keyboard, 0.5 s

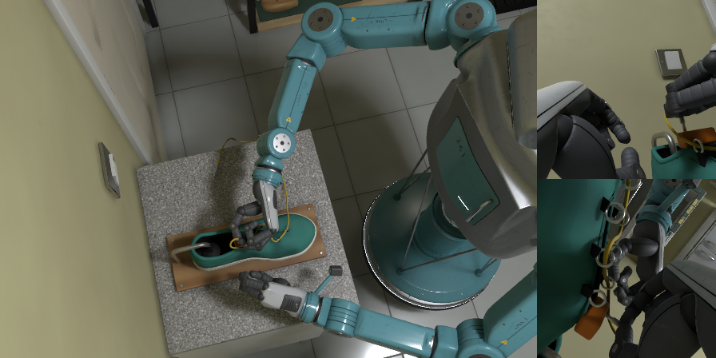R -88 1252 280, -78 17 -61, 61 -1 -79, 0, tips 17 39 106, 19 52 108, 7 45 62. L -69 1287 222, -75 39 53, 57 79 22, 1, tips 17 -36 106, 18 -59 108, 6 -44 74. Base. Camera 1400, -1 95 32, 100 2 0

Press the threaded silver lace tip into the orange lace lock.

R> f12 L> x1
